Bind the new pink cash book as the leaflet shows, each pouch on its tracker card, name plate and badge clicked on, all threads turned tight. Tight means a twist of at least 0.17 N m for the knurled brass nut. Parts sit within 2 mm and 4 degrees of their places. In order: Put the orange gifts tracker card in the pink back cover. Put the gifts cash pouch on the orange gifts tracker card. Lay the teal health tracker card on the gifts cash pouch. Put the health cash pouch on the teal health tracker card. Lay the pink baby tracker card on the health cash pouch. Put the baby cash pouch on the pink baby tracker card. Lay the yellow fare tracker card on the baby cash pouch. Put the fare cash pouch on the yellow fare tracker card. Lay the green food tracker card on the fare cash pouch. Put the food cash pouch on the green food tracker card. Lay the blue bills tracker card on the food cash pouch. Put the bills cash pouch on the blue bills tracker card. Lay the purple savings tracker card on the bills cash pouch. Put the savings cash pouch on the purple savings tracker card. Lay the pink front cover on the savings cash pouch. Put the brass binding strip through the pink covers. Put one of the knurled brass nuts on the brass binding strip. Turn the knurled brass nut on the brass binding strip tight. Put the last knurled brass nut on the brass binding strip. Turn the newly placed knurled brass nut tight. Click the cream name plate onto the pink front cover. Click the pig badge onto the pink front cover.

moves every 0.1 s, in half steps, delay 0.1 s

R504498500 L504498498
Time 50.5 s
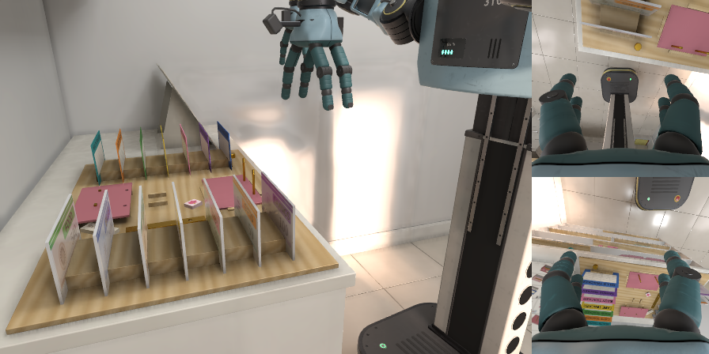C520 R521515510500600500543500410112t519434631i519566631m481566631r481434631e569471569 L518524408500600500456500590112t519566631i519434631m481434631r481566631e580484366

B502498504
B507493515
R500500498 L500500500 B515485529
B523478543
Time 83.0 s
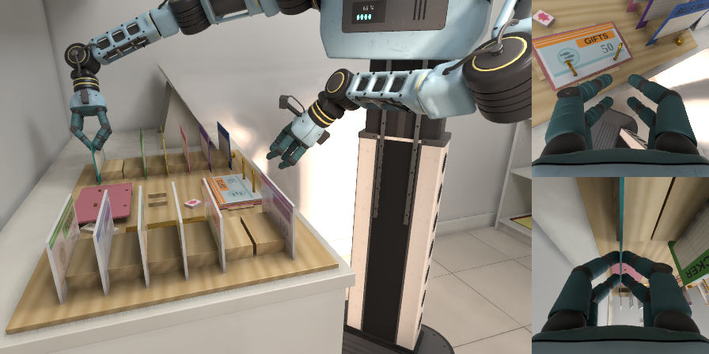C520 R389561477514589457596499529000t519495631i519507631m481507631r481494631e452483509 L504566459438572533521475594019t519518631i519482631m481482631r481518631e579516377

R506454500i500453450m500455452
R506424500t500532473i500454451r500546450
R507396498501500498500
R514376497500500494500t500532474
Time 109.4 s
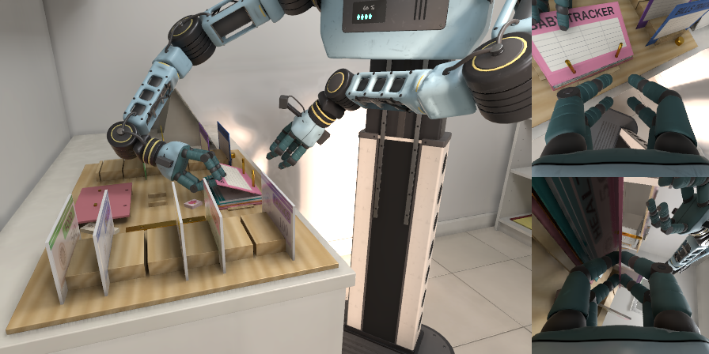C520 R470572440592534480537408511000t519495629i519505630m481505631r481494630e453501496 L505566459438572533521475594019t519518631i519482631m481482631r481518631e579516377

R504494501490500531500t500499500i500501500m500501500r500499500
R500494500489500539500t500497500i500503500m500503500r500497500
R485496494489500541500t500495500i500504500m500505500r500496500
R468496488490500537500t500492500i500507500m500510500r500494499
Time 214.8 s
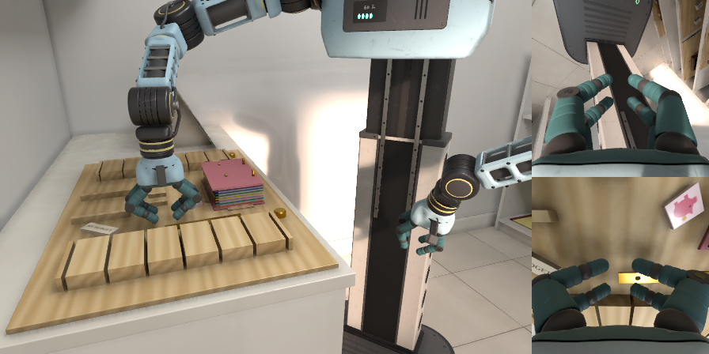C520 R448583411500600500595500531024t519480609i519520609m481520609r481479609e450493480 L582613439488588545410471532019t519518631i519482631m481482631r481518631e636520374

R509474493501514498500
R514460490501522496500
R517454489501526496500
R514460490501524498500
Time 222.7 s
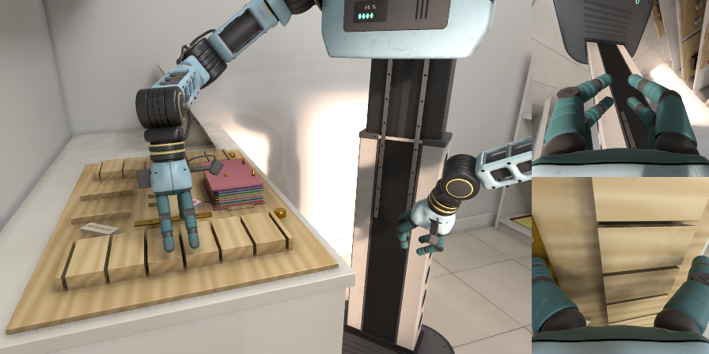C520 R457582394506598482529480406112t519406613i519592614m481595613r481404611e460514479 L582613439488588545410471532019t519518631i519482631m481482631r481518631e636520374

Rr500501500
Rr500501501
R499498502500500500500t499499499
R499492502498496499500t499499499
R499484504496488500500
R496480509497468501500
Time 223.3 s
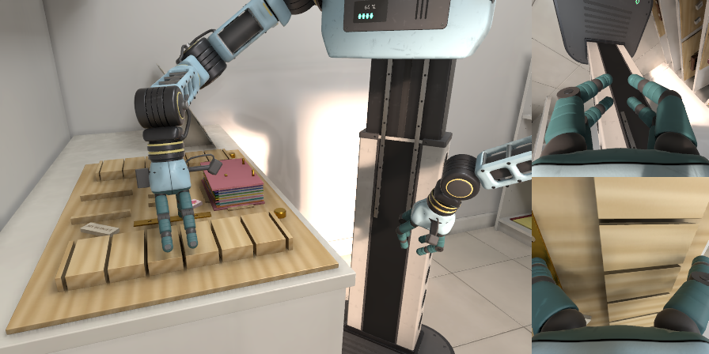C520 R457581394506598482530481406112t518405613i519592614m481595613r481405612e460514479 L582613439488588545410471532019t519518631i519482631m481482631r481518631e636520374

R495480518499442504500r500501501
R493478523502414505500t501500500
R491476529503390508500
R490476532505376508500
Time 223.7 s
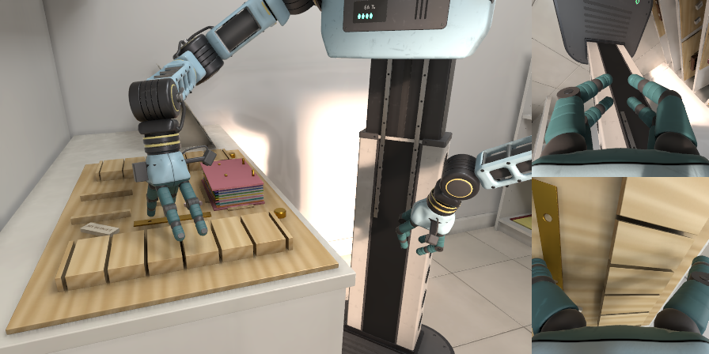C520 R456578396509598483555481419112t518405613i519592614m481595613r481405612e458512480 L582613439488588545410471532019t519518631i519482631m481482631r481518631e636520374

R491474535505366510500
R490472537503364510500
R493472536503362510500
R490474537500364511500
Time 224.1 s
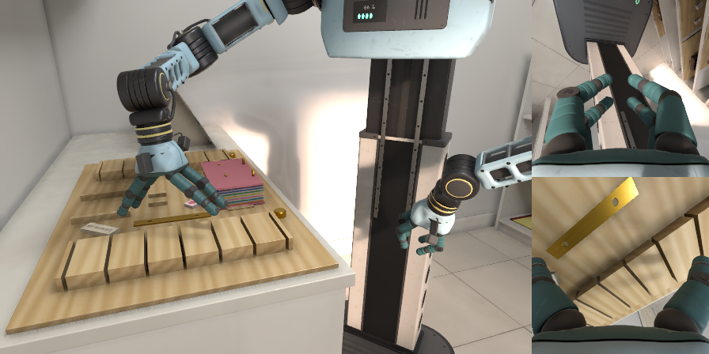C520 R454574402512599495598487486112t519405613i519592614m481595613r481405613e455506480 L582613439488588545410471532019t519518631i519482631m481482631r481518631e636520374

R491474535498368510500
R492476531498382510500
R496480528499400508500
R496484522500426506500
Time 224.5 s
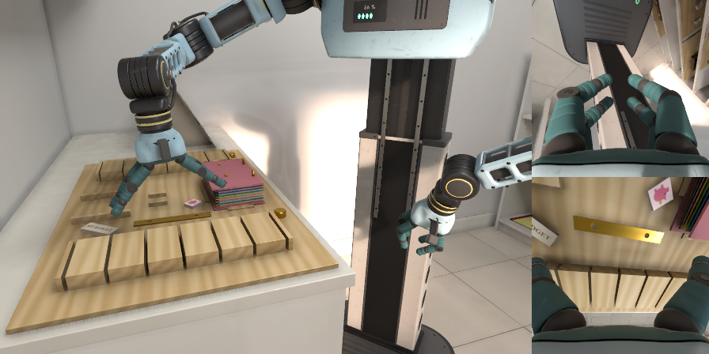C520 R452570408507600502582493556112t519405613i519592614m481595613r481406613e453502483 L582613439488588545410471532019t519518631i519482631m481482631r481518631e636520374

R499490515499450504500
R499494508499472502500
hold
hold
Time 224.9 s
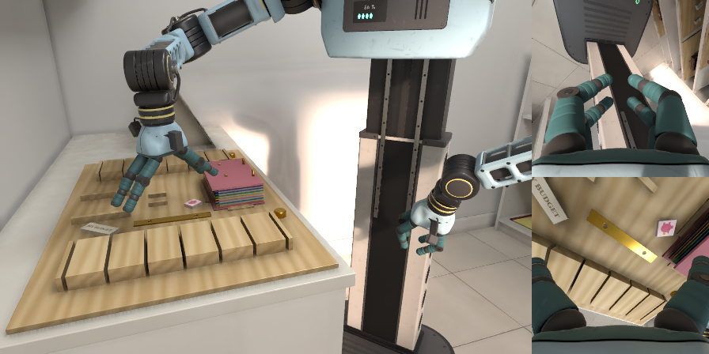C520 R452568410504600503563495578112t519405613i519592614m481595613r481406613e452501484 L582613439488588545410471532019t519518631i519482631m481482631r481518631e636520374

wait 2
Rt500501501i500501499m500499501r500501501
Rt500507506i500495504m500493506r500507506
Rt500517513i500485511m500483513r500517513
Rt500524516i500477515m500475516r500524516
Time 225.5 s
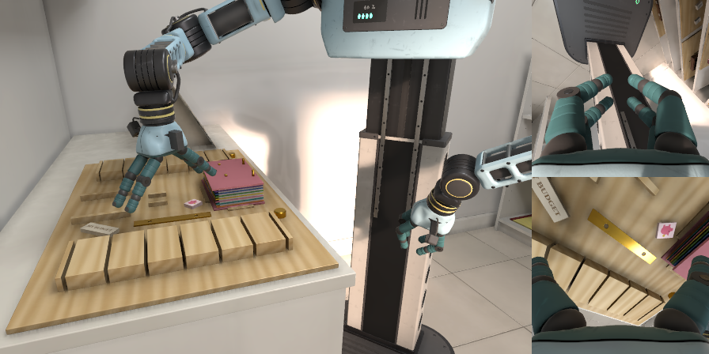C520 R452568410504600503562495578112t519412618i519588618m481589618r481411618e452501484 L582613439488588545410471532019t519518631i519482631m481482631r481518631e636520374

Rt500522512i500478513m500477513r500523513
R502498501t500514507
Ri500492504
hold
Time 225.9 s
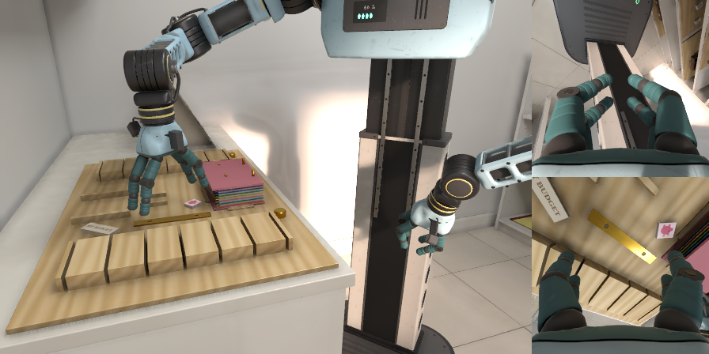C520 R452568410504600503562495578112t519434631i519568630m481568630r481433630e452501484 L582613439488588545410471532019t519518631i519482631m481482631r481518631e636520374

hold
R501500503500498500500t500511500i500488500m500488501r500512501
R501502503500494500500t500512500i500488500m500487501r500513501
R500504504500490500500t500511500i500489500m500488500r500512500
R500508504499486502500t500511500i500489500m500489500r500511500
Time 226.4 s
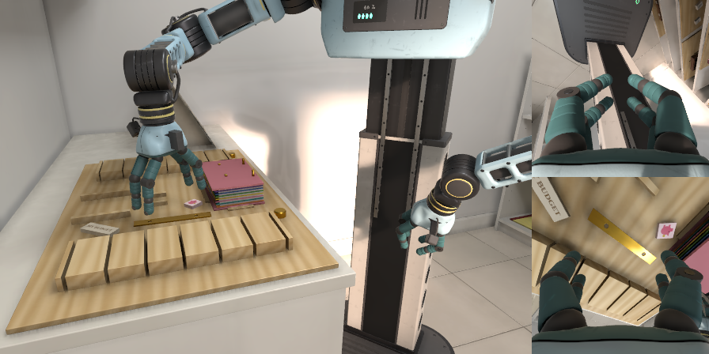C520 R452568410504600503561495579100t519442632i519559632m481559632r481441632e452501484 L582613439488588545410471532019t519518631i519482631m481482631r481518631e636520374

R502510507497478501500t500511499i500489500m500489500r500510500
R501514509497472501500t500511495i500489497m500489495r500511495
R500518511497466501500t500512487i500489491m500489490r500511490
R500522511497460501500t500516482i500486485m500485484r500515484
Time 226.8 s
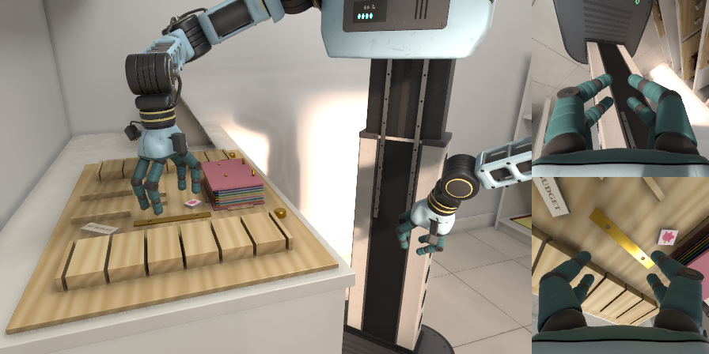C520 R452570411503600503552496585074t519456630i519546631m481546631r481454631e452501485 L582613439488588545410471532019t519518631i519482631m481482631r481518631e636520374

R499524513497454501500t500513485i500485483m500485484r500515484
R497528514497448501500t500510489i500488486m500488487r500512487
R498530516497446501500t500509494i500491490m500491491r500509491
R498530516497444501500t500505498i500492495m500492495r500508495
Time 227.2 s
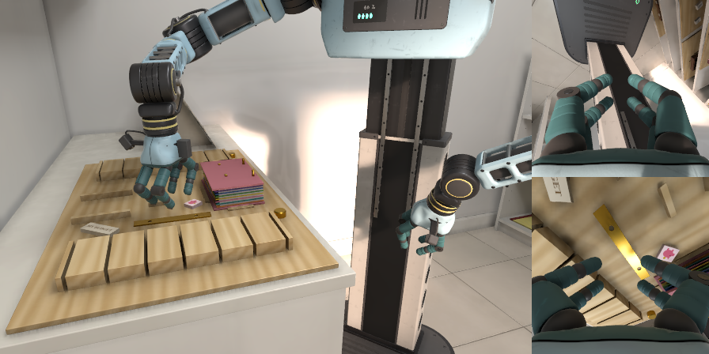C520 R451574413502600502529497596041t519472612i519530615m481529614r481471614e452501486 L582613439488588545410471532019t519518631i519482631m481482631r481518631e636520374

R499528515497448501500t500504499i500496497m500498497r500502497
R499526513497452501500t500502500i500497499m500497499r500503499
R499522513497458501500i500497499m500497499r500503499
R498518510497464501500t500503498i500495497m500495497r500505497
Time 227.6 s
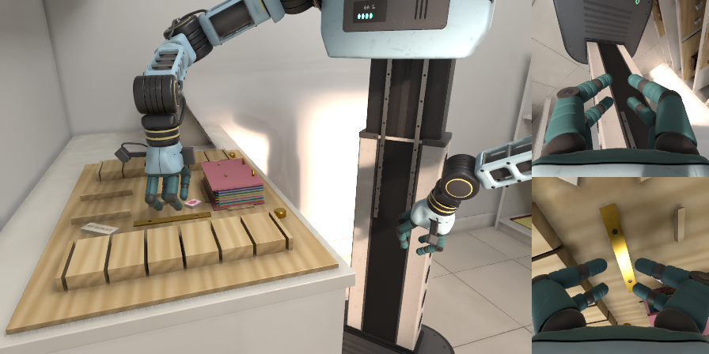C520 R451580416501600501496499600029t519479609i519523610m481523609r481477609e453501488 L582613439488588545410471532019t519518631i519482631m481482631r481518631e636520374

R499514508497472501500t500501499i500499499m500499499r500501499
R500512506497478501500t499500500i500499500m500499500r500501500
R502508507499484502500t500499501
R502506505499488502500m500500501r500500501
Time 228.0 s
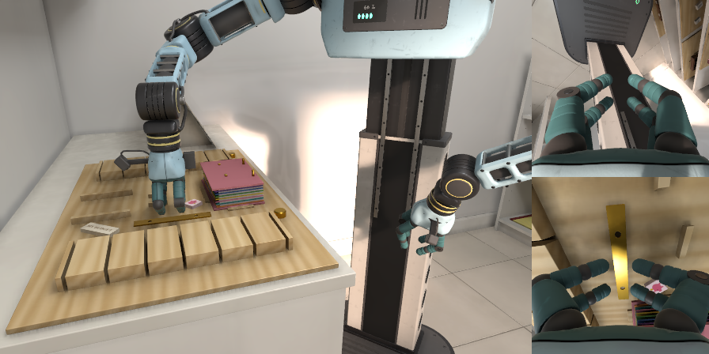C520 R450582417500600500480500598025t518480608i519521608m481521608r481479608e453501489 L582613439488588545410471532019t519518631i519482631m481482631r481518631e636520374

hold
hold
hold
hold
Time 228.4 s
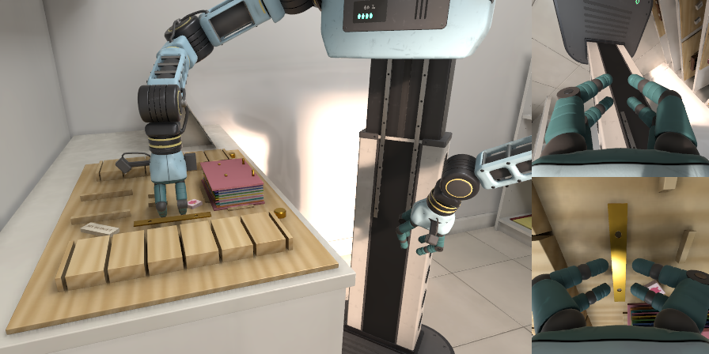C520 R450583417500600500475500597025t519479609i519521609m481521609r481479609e453501489 L582613439488588545410471532019t519518631i519482631m481482631r481518631e636520374

R500502500
R501504498
R501508498
R501510498
R500510500
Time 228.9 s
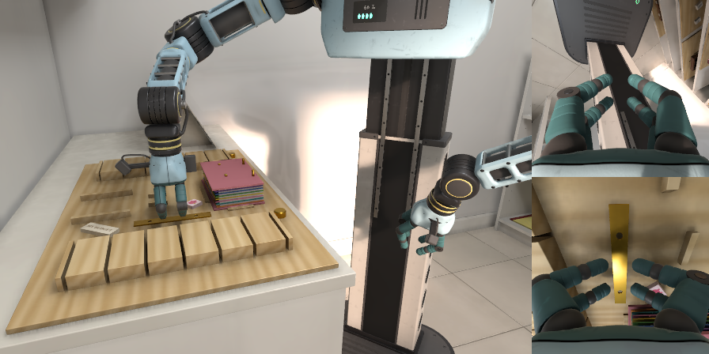C520 R450584417500600500475500597025t519479609i519521609m481521609r481479609e453502488 L582613439488588545410471532019t519518631i519482631m481482631r481518631e636520374

R500510500
R502510501
R502512501
R502510501
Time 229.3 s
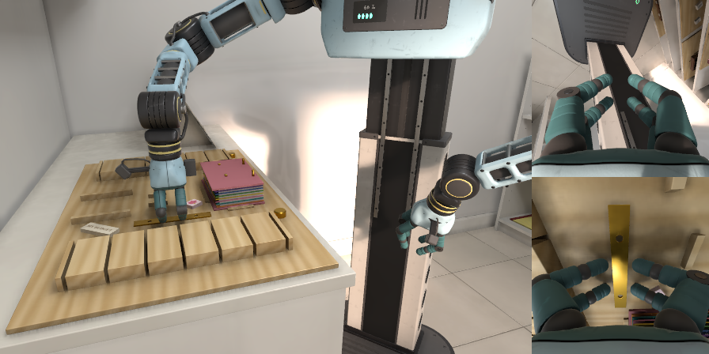C520 R450586417500600500475500597025t519479609i519521609m481521609r481479609e453503488 L582613439488588545410471532019t519518631i519482631m481482631r481518631e636520374

R502510501
hold
R502498501
hold
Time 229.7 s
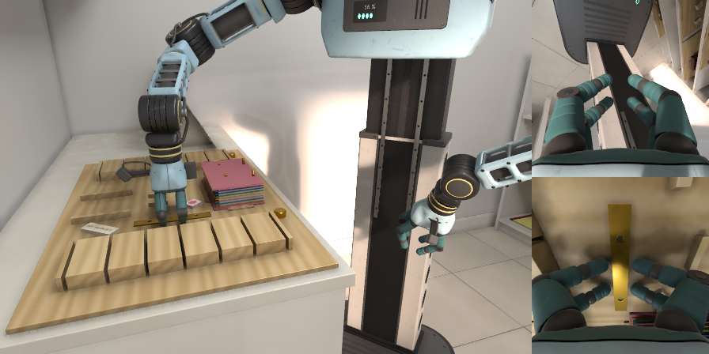C520 R450587417500600500475500597025t519480609i519521609m481521609r481479609e454503487 L582613439488588545410471532019t519518631i519482631m481482631r481518631e636520374

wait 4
Rt500501500i500499500m500499500r500501500
R501500503t500505500i500495500m500495500r500505500
hold
Rt500505500i500495500m500495500r500505500
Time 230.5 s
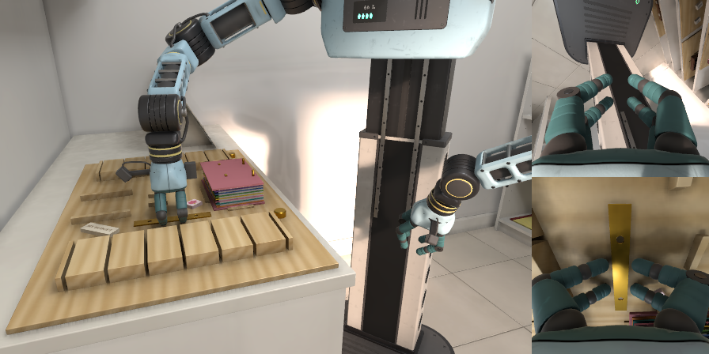C520 R450587417500600500475500597023t519481609i519520609m481520609r481480609e453503487 L582613439488588545410471532019t519518631i519482631m481482631r481518631e636520374

Rt500505500i500495500m500495500r500505500
Rt500505500i500495500m500495500r500505500
Rt500503500i500495500m500495500r500505500
Rt500500499i500499499m500499499r500501499
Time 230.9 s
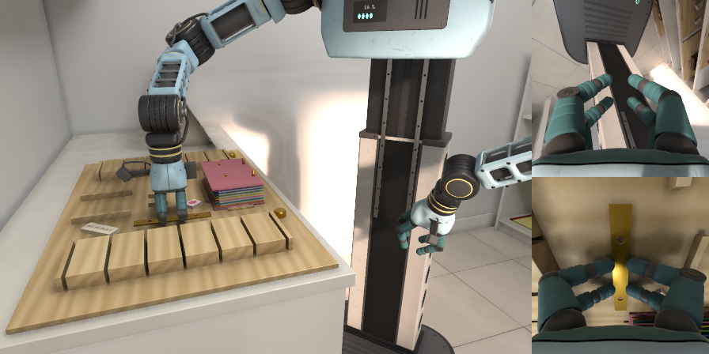C520 R450587417500600500475500597010t519487609i519514609m481513609r481487609e453503488 L582613439488588545410471532019t519518631i519482631m481482631r481518631e636520374

R502504501t500502498i500496498m500497498r500503498
Rt500503498i500496497m500496497r500504497
hold
Rm500497498
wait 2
R501492503
R504486501500502500500
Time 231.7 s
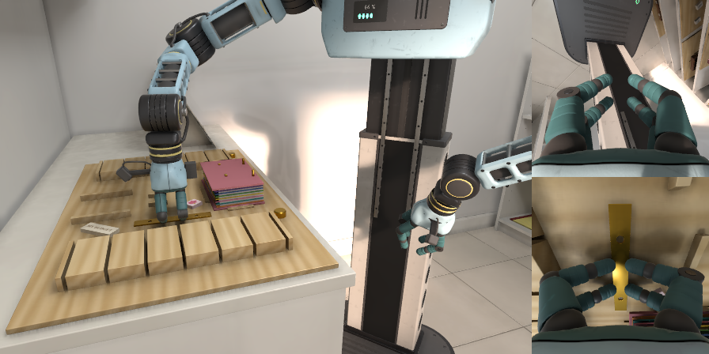C520 R450587417500600500475500597010t519487609i519513609m481513608r481487608e453503487 L582613439488588545410471532019t519518631i519482631m481482631r481518631e636520374

R520474499500512500500
R543464495500524500500
R572452491500540500500
R593444486501550498500
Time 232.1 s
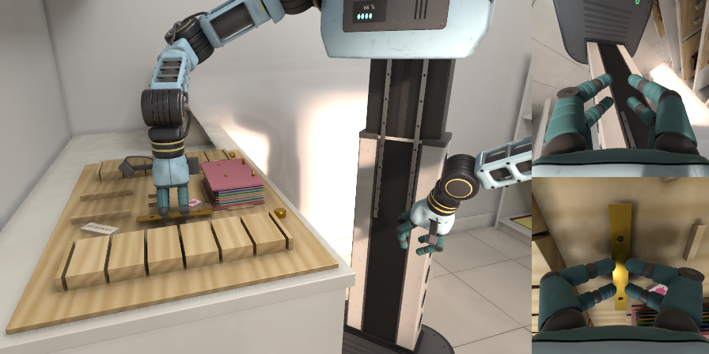C520 R454583416500600500483500599010t519487609i519513609m481513609r481487608e453502488 L582613439488588545410471532019t519518631i519482631m481482631r481518631e636520374

R604438486501556498500
R606440485501558498500
R595446487500554500500
R581454490500544500500
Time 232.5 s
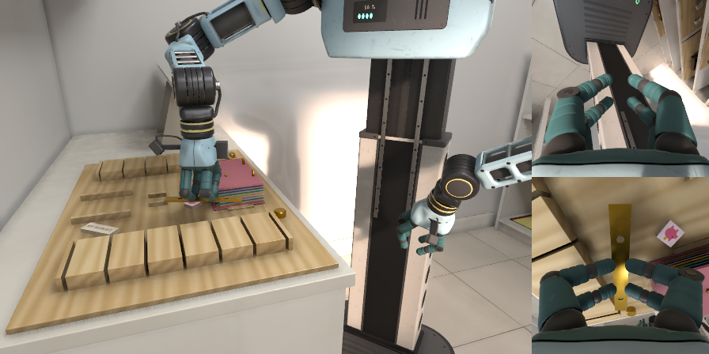C520 R468574414500600500511500599010t519487609i519513609m481513609r481487608e453503487 L582613439488588545410471532019t519518631i519482631m481482631r481518631e636520374

R559466492501532498500
R540478496501520498500
R522488498501512498500
hold
